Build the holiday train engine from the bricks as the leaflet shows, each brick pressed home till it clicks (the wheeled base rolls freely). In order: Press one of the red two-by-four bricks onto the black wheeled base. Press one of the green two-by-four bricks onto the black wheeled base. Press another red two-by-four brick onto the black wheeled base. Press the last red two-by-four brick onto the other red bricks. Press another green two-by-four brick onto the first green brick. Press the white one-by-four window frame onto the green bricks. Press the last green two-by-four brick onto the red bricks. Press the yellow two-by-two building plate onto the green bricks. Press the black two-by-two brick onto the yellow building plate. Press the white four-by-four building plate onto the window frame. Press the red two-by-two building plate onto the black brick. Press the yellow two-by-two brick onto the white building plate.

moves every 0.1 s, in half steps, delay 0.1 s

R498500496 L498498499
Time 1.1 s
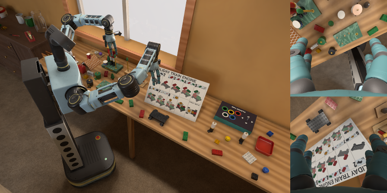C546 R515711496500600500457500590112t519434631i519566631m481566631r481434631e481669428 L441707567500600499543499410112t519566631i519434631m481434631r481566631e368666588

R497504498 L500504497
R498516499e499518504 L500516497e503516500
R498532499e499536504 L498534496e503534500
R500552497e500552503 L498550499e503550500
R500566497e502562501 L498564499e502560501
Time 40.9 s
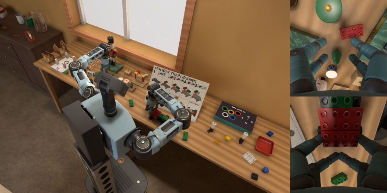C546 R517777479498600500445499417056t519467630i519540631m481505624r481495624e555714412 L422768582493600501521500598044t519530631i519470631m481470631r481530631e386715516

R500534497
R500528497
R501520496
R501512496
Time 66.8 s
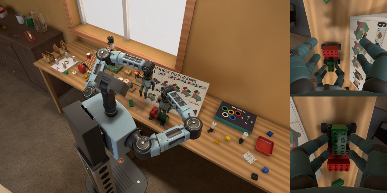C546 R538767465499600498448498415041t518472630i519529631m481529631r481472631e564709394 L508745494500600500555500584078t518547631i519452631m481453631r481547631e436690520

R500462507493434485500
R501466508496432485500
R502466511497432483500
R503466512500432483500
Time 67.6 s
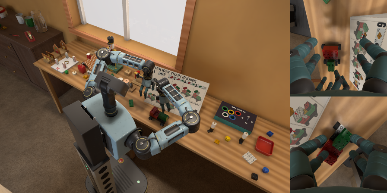C546 R539755469517599501517498401044t518470631i519530631m481530631r481470631e561702398 L508745494500600500555500584078t518547631i519452631m481453631r481547631e436690520

R506470512508432486500e503482482
R506470512508432486500
R508470513509432487500
R508470513511432488500
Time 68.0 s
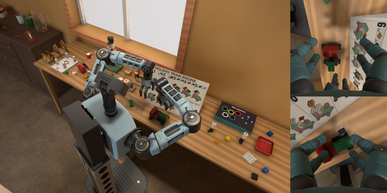C546 R540751471522597512553499415044t518470631i519530631m481530631r481470631e562700395 L508745494500600500555500584078t518547631i519452631m481453631r481547631e436690520

R507470515513430489500
R508470513514430491500
R509470514514432491500
R509470514516432492500
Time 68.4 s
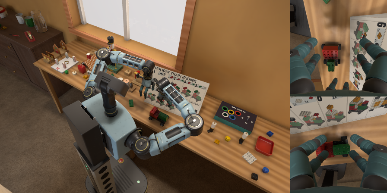C546 R541746474521594527581499441044t518470631i519530631m481530631r481470631e564700390 L508745494500600500555500584078t518547631i519452631m481453631r481547631e436690520

R509470514515432493500
R509472514516432495500
R511472515517432497500
R511472515518430499500
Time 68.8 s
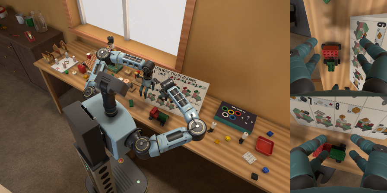C546 R543741477511591541597499475044t518470631i519530631m481530631r481470631e566702384 L508745494500600500555500584078t518547631i519452631m481453631r481547631e436690520

R511470515517430500500
R511470515516430502500
R510470517516432505500
R510472517516432505500
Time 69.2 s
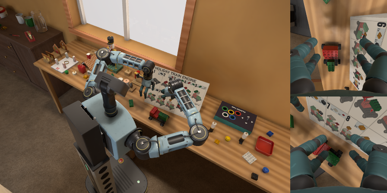C546 R544736480493586550599500514044t518470631i519530631m481530631r481470631e568706380 L508745494500600500555500584078t518547631i519452631m481453631r481547631e436690520

R510474517515434506500
R507480510512452504500
R504488505508472503500
hold
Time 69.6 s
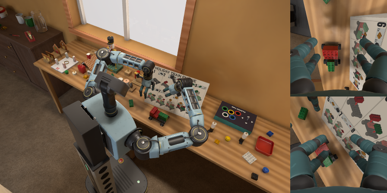C546 R546732483473582550588500547044t518470631i519530631m481530631r481470631e568710382 L508745494500600500555500584078t518547631i519452631m481453631r481547631e436690520

hold
hold
hold
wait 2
L500500497
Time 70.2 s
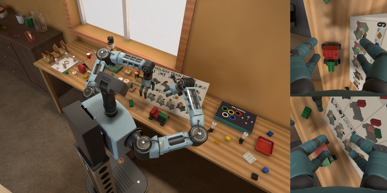C546 R546732483470581550586500551044t518470631i519530631m481530631r481470631e568711382 L508745494500600500555500584078t518547631i519452631m481453631r481547631e436690520

R498498499
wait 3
B500504502
B500512507
B500521513
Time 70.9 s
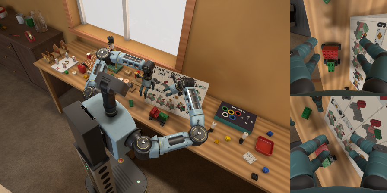C546 R545732484469581550586500552044t518470631i519530631m481530631r481470631e567711383 L508745494499600500554500584078t518547631i519452631m481453631r481547631e436690520

B499529518
B499536522
B499543526
B499550530
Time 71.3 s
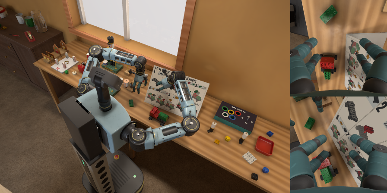C546 R531732499467581548583500557044t518470631i519530631m481530631r481470631e560711398 L493745508500600500549500587078t518547631i519452631m481453631r481547631e422690528

B498556534
B498561537
B497564539
B497567541
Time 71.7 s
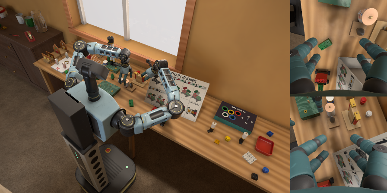C546 R503732525462581545576500565044t518470631i519530631m481530631r481470631e544711426 L465745530500600500540500592078t518547631i519452631m481453631r481547631e394690541

B497569542
B497571543
B497570543
B497569543
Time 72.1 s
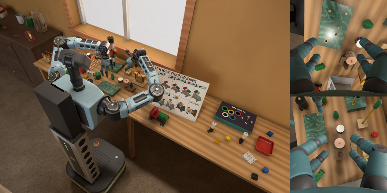C546 R466732552457581539567500574044t518470631i519530631m481530631r481470631e520711458 L427745552500600500528500596078t518547631i519452631m481453631r481547631e356690554

B497567541
B497564539
B498559536
B498554533
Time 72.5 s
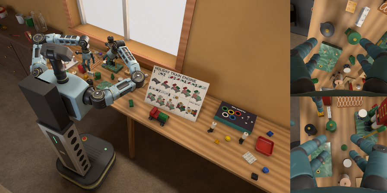C546 R427732573452581534558500582044t518470631i519530631m481530631r481470631e492711487 L389745568500600500516500599078t518547631i519452631m481453631r481547631e317690562

B499549530
B499542526
B499535521
B499527516
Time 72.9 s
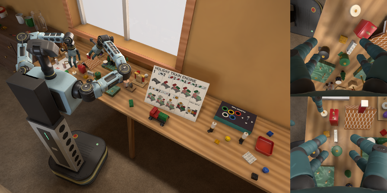C546 R399732586450581530551500586044t518470631i519530631m481530631r481470631e469711506 L361745577500600500508500600078t518547631i519452631m481453631r481547631e289690565

B500519511
B500510507
hold
hold
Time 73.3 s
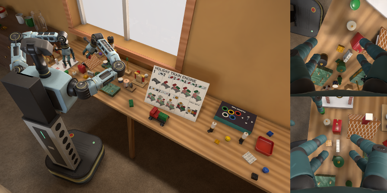C546 R389732589449581528548500588044t518470631i519530631m481530631r481470631e459711513 L351745580500600500505500600078t518547631i519452631m481453631r481547631e277690566

hold
hold
hold
hold
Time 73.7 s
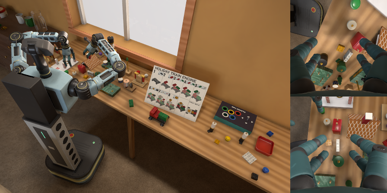C546 R390732589449581528548500588044t518470631i519530631m481530631r481470631e459711513 L352745579500600500505500600078t518547631i519452631m481453631r481547631e277690565

hold
hold
R498528496t500505500i500495500m500495500r500504500
R494560495
R491594496t500505500i500495500
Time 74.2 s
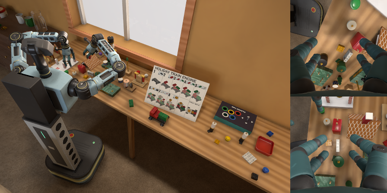C546 R389734589449581528548500588040t518472631i519528631m481529631r481472631e459711513 L352745579500600500505500600078t518547631i519452631m481453631r481547631e277690565

R489612495500498500500t500505500i500495500m500495500r500504500
R489624495m500495500r500504500
R490624493t500501500i500499500m500499500r500501500
R490612493t500505498i500492498m500492498r500507498
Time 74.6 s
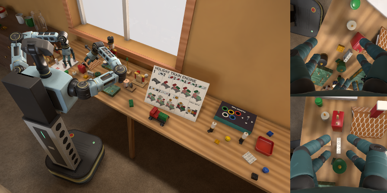C546 R388751589448581528548500588029t518478631i519523631m481523631r481476631e460718512 L352745580500600500505500600078t518547631i519452631m481453631r481547631e277690565

R492590494t501500500i500499500m500499500r500502500
R494558495
R495530496t500498501r500499501
hold
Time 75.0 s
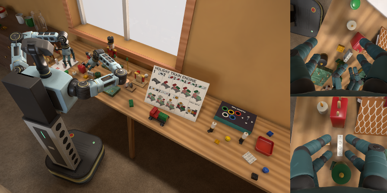C546 R387765588448581528547500588026t519479631i519521631m481521631r481479630e461725511 L352745580500600500505500600078t518547631i519452631m481453631r481547631e277690565

hold
hold
R500498497
R501508498 L493502480
R503526500 L482506447
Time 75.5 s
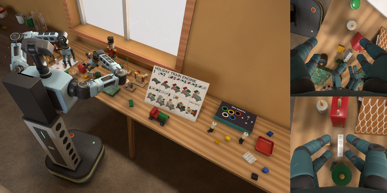C546 R386766588448581528548500588027t518478631i519521631m481521631r481478631e461726511 L352745579500600500505500600078t518547631i519452631m481453631r481547631e277690565

R504544501 L473510418
R504554501502502501500 L470512406
R504552501 L473510418500500500500
R504544501e498512499 L484506448
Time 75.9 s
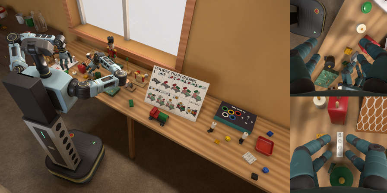C546 R387773588448581528548500588027t518478631i519521631m481522631r481478631e460728511 L348747568500600500505500600078t518547631i519452631m481453631r481547631e272690564

R503530500500502500500
hold
R500506500
hold
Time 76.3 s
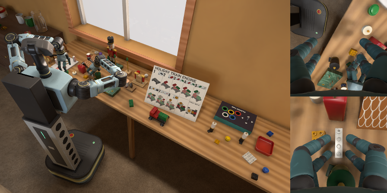C546 R387778589448581529549500587027t518478631i519521631m481522631r481478631e460730510 L346747563500600500505500600078t518547631i519452631m481453631r481547631e270690563

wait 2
Rt500511500i500489500m500489500r500511500
Rt500508498i500488497m500489497r500511497
R500498497t500504500i500496500m500497500r500503500
Rt500504500i500496500m500496500r500504500
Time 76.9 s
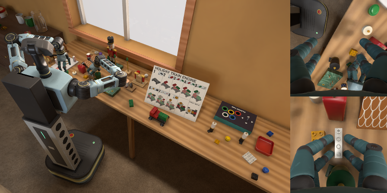C546 R387778589448581529549500587014t518485631i519515631m481515631r481484631e460730511 L346747563500600500505500600078t518547631i519452631m481453631r481547631e270690563

Rt500510496i500486494m500485494r500515494
Rt500522489i500469482m500468482r500532482
Rt500526483i500463471m500460470r500540471
Rt500517489i500474481m500465476r500535477
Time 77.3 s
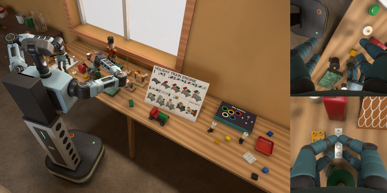C546 R387778589448581529549500587000t518493628i519504627m481513630r481487630e460730510 L346747563500600500505500600078t518547631i519452631m481453631r481547631e270690563

Rt500512493i500482488m500478487r500521487
Rt500505498i500490495m500487494r500513494
Rt500499501i500500499m500496499r500504499
Rt500494503i500508503m500504502r500496502
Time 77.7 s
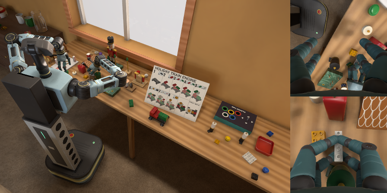C546 R387778589448581529549500587000t518493628i519504627m481506628r481493628e460730510 L346747563500600500505500600078t518547631i519452631m481453631r481547631e270690563

Rt500494502
hold
Rt500506497i500492496m500490496r500510496
Rt500516492i500478487m500478487r500522487
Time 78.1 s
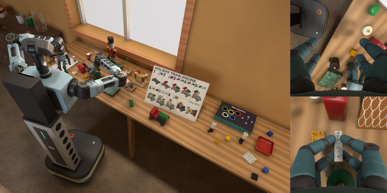C546 R387778589448581529549500587007t518487630i519511629m481509629r481490629e460730510 L346747563500600500505500600078t518547631i519453631m481453631r481547631e270690563

Rt500499501i500503502m500505502r500495502
Rt500493502i500507503m500501501r500498501
hold
Rt500501500i500497499m500493498r500507498
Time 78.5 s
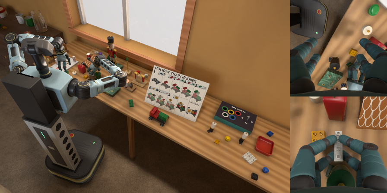C546 R387778589448581529549500587005t518488629i519509629m481509629r481491629e460730510 L346747563500600500505500600078t518547631i519452631m481453631r481547631e270690563

Rt500513495i500482491m500481490r500520490
Rt500522488i500469480m500469479r500531479
Rt500520488i500472480m500468477r500532477
Rt500512493i500482488m500475484r500525484
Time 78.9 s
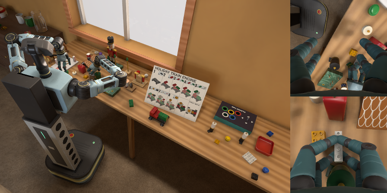C546 R387778589448581529549500587000t518493627i519503626m481505629r481494629e460730510 L346747563500600500505500600078t518547631i519452631m481453631r481547631e270690563

Rt500505497i500491494m500484491r500516491
R498496499t500499500i500500499m500493496r500507496
R498490499t500493502i500509503m500502500r500498500
R500482497i500509503
R498470496r500499501
R496456495t500507497i500491495m500487494r500513494
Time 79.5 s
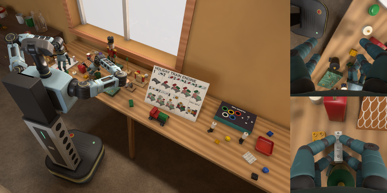C546 R387776589448581529549500587007t518487629i519510628m481508629r481491629e460729511 L346747563500600500505500600078t518547631i519452631m481453631r481547631e270690563

R495446494t501519491i500473484m500473483r500528483
R495440494t501527483i500463471m500463469r500537469
R496450495t500519488i500473479m500467473r500534473
R498468496t500513493i500482487m500474482r500526482
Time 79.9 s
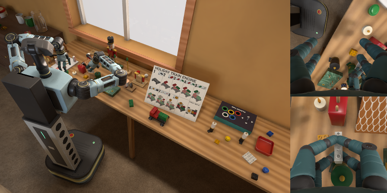C546 R387768588448581529549500587000t519493627i519502625m481505628r481494628e461727511 L346747563500600500505500600078t518547631i519452631m481453631r481547631e270690563

Rt500506497i500490494m500482489r500518489
R498494499t500501500i500498499m500490495r500510495
Rt500494503i500508503m500500499r500500499
Rt500492503i500511504m500503501r500497501
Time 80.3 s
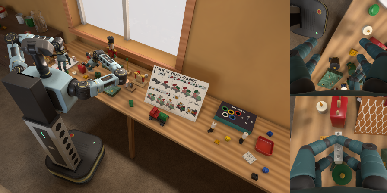C546 R386766588448581529549500587000t519491627i519504625m481506628r481493629e461725511 L346747563500600500505500600078t518547631i519453631m481453631r481547631e270690563

hold
Rt500507496i500491495m500487493r500514493
Rt500520489i500472482m500472481r500529481
Rt500527483i500463471m500464470r500537470
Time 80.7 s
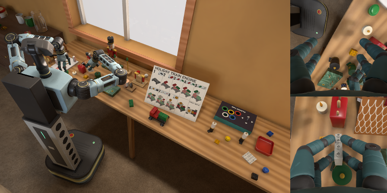C546 R386765588448581529549500587002t519489628i519507627m481507628r481493628e461725511 L346747563500600500505500600078t518547631i519452631m481453631r481547631e270690563

Rt500520487i500472477
Rt500514491i500479484m500471478r500529478
Rt500509496i500487492m500478486r500522486
Rt500502499i500495497m500486492r500513492
Rt500496502i500504502m500495498r500505498
Rt500491504i500512505m500504501r500496501
hold
Rt500500501i500501500m500495497r500505497
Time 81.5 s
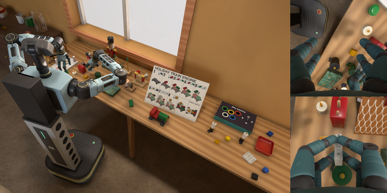C546 R386766588448581529549500587001t519489628i519506626m481507628r481492629e461725511 L346747563500600500505500600078t518547631i519453631m481453631r481547631e270690563

Rt500516492i500478487m500477486r500523486
Rt500528483i500463472m500464472r500536472
Rt500524484m500465471r500535471
Rt500515491i500479485m500471479r500529479
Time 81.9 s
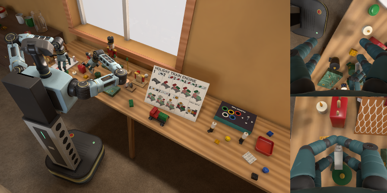C546 R386766588448581529549500587000t519492626i519502624m481506627r481494627e461725511 L346747563500600500505500600078t518547631i519452631m481453631r481547631e270690563

Rt500509495i500487492m500479486r500521486
Rt500503499i500495498m500487493r500513493
Rt500497501i500504502m500496498r500505498
Rt500492504i500513506m500504502r500496502
Rt500492503i500512505m500504502
Rt500500501i500501501m500495498r500504498
Rt500516492i500478487m500477486r500523486
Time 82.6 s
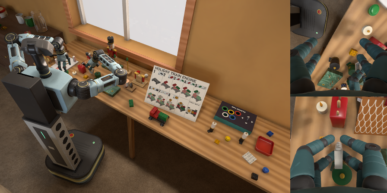C546 R386766588448581529549500587011t519484630i519512628m481509629r481491629e461725511 L346747563500600500505500600078t518547631i519452631m481453631r481547631e270690563

Rt500528483i500463472m500464471r500536471
Rt500524484i500468474m500465471r500535471
Rt500516491i500479485m500472479r500529479
Rt500509495i500487492m500479486r500521486
Rt500503499i500495498m500487493r500513493
Rt500497502i500504502m500496498r500504498
Rt500491504i500512505m500505502r500496502
hold
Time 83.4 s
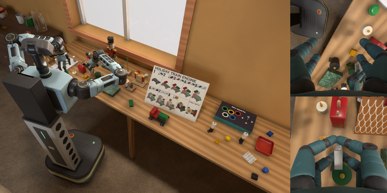C546 R386766588448581529549500587000t519491627i519503625m481506628r481493628e461725511 L346747563500600500505500600078t518547631i519452631m481453631r481547631e270690563

Rt500501500i500501501m500496498r500505498
Rt500517492i500479488m500477486r500523486
Rt500528482i500464472m500464471r500536471
Rt500524484i500468474m500465471r500535471
